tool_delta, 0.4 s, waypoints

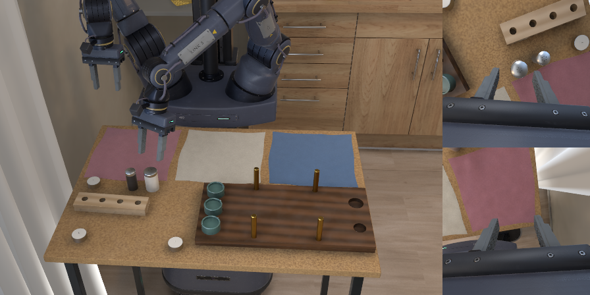R -361 810 1362, -2 99 -13, -98 0 19, 55. L -220 896 1148, -16 95 -26, -84 0 54, 53. Base. Camera 1026, -2 61 79, 100 3 0

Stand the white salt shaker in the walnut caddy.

R500500500 L498509528499500501500 B500500500
